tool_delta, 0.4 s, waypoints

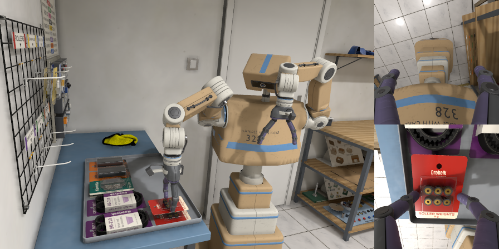R -27 508 776, 0 100 -1, -34 0 94, 65, tips 0 -38 146, 0 44 147. L 387 329 969, 0 100 0, -99 0 -13, 126, tips 0 75 146, 0 -74 147. Base. Camera 566, 2 28 96, 100 -7 0

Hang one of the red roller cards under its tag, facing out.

R554503420500519500458t500517497i500475496 L500500500500500500500 B500500500
